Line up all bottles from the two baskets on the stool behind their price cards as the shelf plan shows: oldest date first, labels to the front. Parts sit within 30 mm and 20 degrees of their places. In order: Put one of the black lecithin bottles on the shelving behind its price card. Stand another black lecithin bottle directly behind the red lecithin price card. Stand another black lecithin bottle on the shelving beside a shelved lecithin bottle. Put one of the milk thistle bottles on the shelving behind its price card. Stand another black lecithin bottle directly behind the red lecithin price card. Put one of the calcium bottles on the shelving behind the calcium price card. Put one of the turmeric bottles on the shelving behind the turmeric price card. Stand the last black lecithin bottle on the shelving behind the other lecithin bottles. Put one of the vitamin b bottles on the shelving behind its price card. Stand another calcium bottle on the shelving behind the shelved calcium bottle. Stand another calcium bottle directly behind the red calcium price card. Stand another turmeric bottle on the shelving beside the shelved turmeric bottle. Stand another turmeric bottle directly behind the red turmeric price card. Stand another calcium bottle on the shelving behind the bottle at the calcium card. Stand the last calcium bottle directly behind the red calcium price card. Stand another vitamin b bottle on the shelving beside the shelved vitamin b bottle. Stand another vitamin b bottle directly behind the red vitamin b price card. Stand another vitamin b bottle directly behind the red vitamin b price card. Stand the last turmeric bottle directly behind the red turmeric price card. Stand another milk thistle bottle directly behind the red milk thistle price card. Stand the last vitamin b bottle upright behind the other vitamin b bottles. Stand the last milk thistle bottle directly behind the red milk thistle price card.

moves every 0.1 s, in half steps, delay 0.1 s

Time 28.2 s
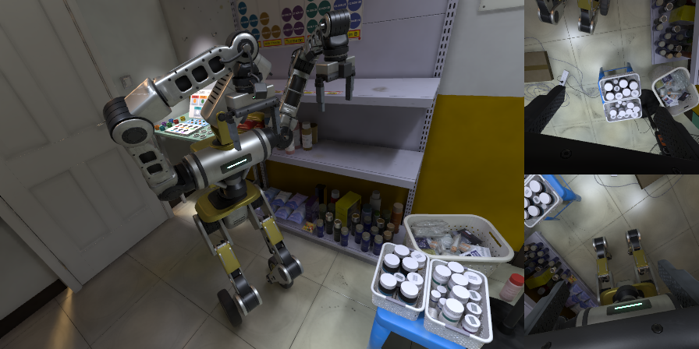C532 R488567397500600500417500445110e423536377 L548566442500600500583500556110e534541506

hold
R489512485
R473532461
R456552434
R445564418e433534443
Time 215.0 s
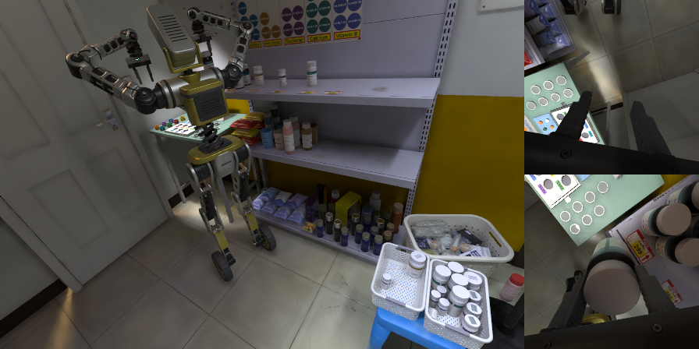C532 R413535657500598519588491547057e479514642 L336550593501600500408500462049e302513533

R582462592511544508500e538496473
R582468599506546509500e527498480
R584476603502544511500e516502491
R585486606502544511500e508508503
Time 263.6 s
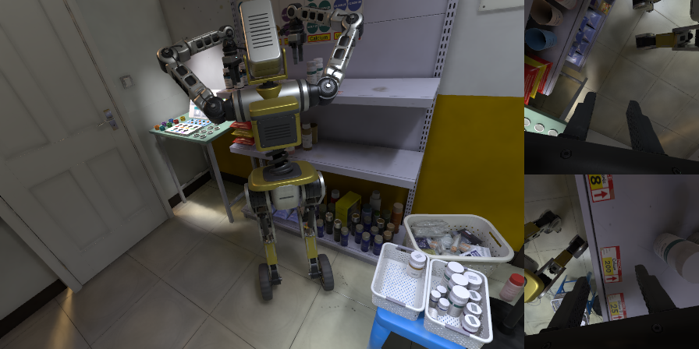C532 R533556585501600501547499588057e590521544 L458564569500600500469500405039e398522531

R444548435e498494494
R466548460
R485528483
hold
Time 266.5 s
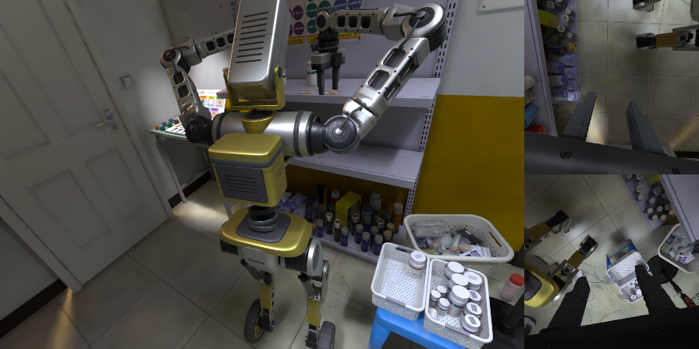C532 R550564474500600500583500556057e592521418 L487564501500600500429500430039e417522494

hold
R500504500 L500504500
R500514500e500514500 L500514500e500514500
R500528500e500530500 L500530500e500530500
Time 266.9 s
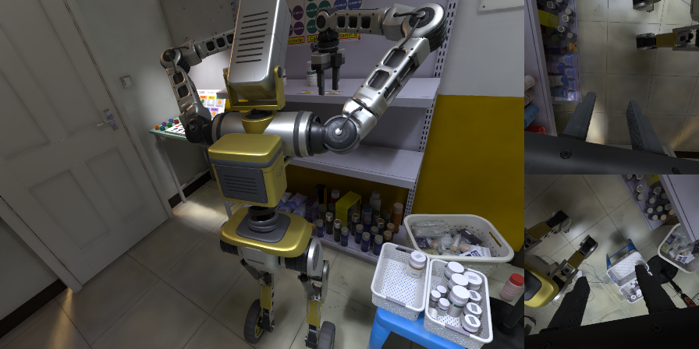C532 R550566474500600500583500556057e593522417 L487565501501600500429500430039e417523494

R500542500e500542500 L500542500e500542500
R500552500e503546501 L500550500e499546503
R500552500e503546501 L500550500e499546503
R500546500e502544499 L500548500e498544501
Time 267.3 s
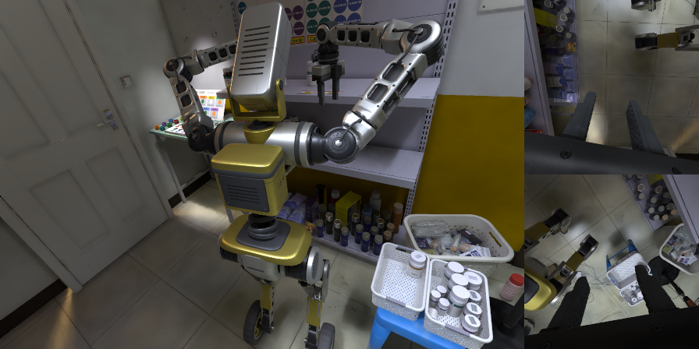C532 R550576474500600500583500556057e593531418 L488575501500600500429500430039e416533494

R500542500e500542500 L500544500e500542500
R500540500e500542500 L500540500e500542500
R500540500e500542500 L500538500e500542500
R500542500e500542500 L500542500e500542500
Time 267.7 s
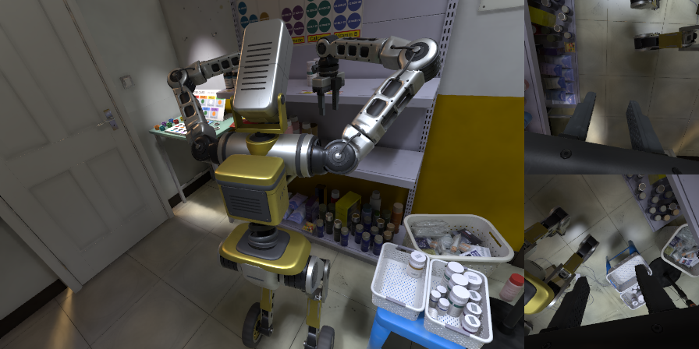C532 R550584474500600500583500556057e593538418 L487583501500600500429500430039e416540494

R500540500e500540500 L500542500e500540500
R500538500e500538500 L500538500e500538500
R500536500e500538500 L500536500e500538500
R500534500e497538499 L500534500e501538497
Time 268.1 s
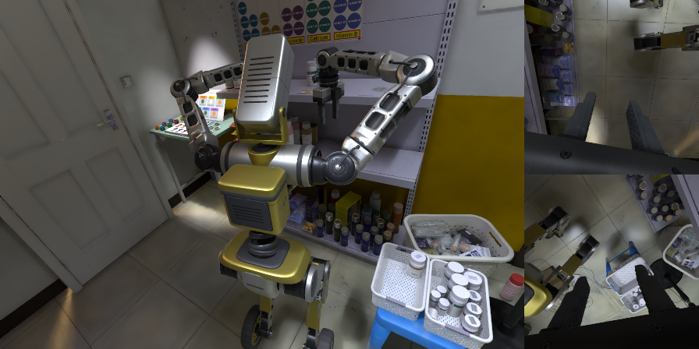C532 R550593474500600500583500556057e593549418 L487593501500600500429500430039e416551494

R500524500e495534498 L500526500e502534495
R500512500
R500502500
hold
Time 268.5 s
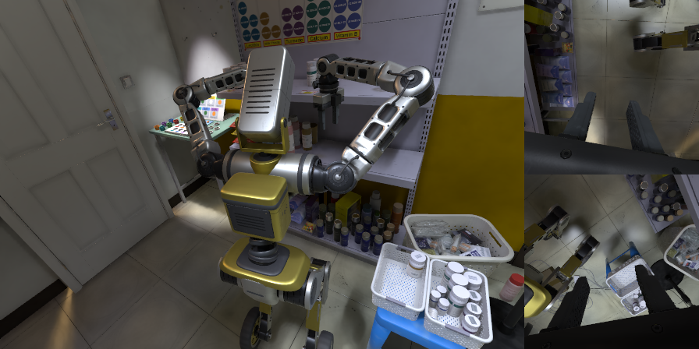C532 R550596474500600500583500556057e592553417 L487596501500600500429500430039e417555494

hold
hold
R521528484500504500500
R546556466500506500500
R567578454500508500500
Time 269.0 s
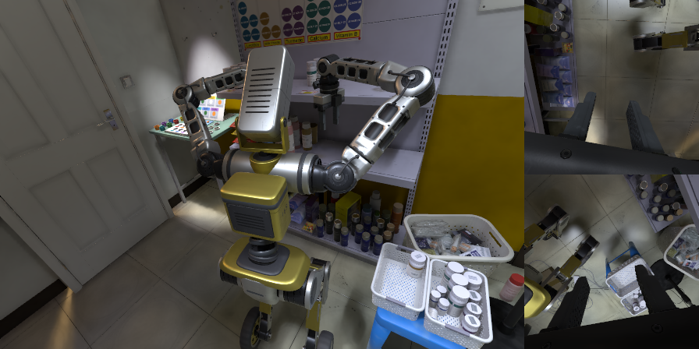C532 R553601472500600499584500555057e597557414 L487596501501600500429500430039e417555494

R574588449500512500500e556562433
R577594446500512500500e552570426
R578594443500510500500e547580424
R578594443500510500500
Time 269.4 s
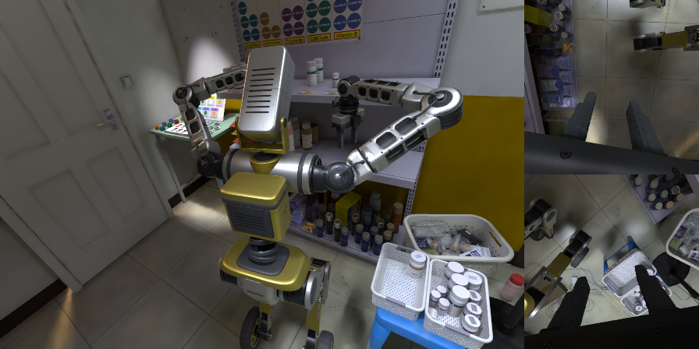C532 R569619461500600500588500548057e609572399 L487596501501600500429500430039e417555494

R577592446500512500500
R577592446499512498500
R577594446499512498500
R578594445499512498500
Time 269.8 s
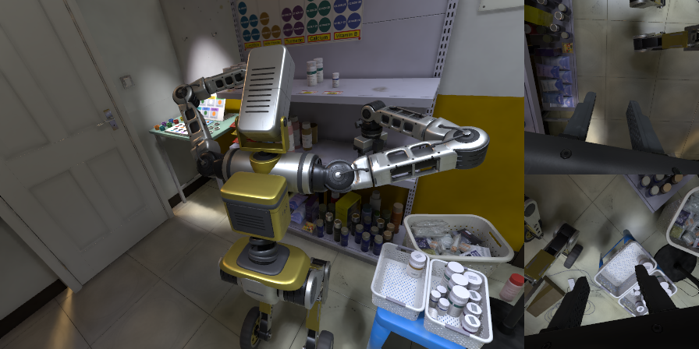C532 R583637451500600500591500542057e613589386 L487596501501600500429500430039e417555494

R578592445499512498500
R580592444499510498500e470572428
R580592444499510498500e464548430
R579594442499512498500e466526443
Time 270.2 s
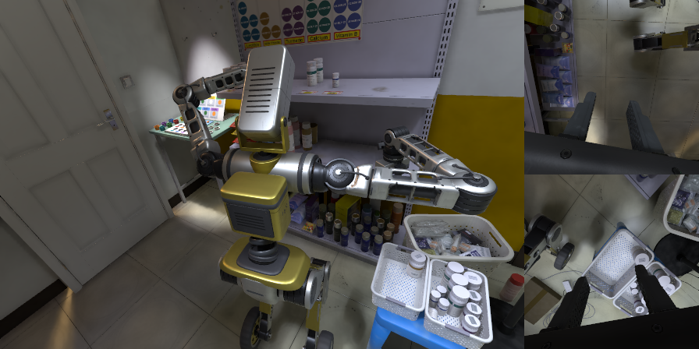C532 R602660439500600500594500533057e607611365 L487596501500600500429500430039e417555494

R581592446499512498500e471518456
R581592446499512498500e479506468
R578592445500512500500e487498482
R580592444500512500500e501480497
